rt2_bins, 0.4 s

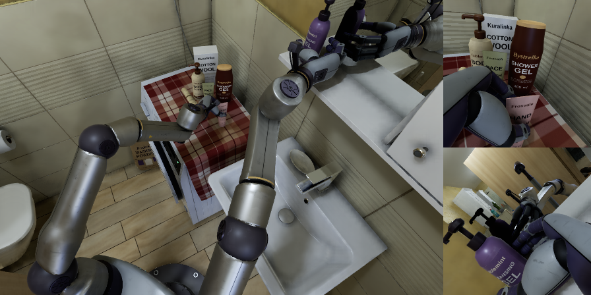R 822 -124 478, 87 48 -12, 48 -88 -1, 68, tips 17 9 137, 26 93 138, 6 93 138, -16 94 134. L 790 143 84, 50 -44 -75, -65 -76 1, 15, tips 17 -33 137, 23 -63 139, 6 -66 138, -13 -62 135. Camera 185 -204 863, 48 27 -84, 51 -86 1

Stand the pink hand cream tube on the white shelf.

0 117 122 130 125 128 128 78 128 126 128 128 130 128 128 130 128 128 130 128 124 127 137 128 128 116 254 128 128 128 128 128 128 128 128 128 128 128 128
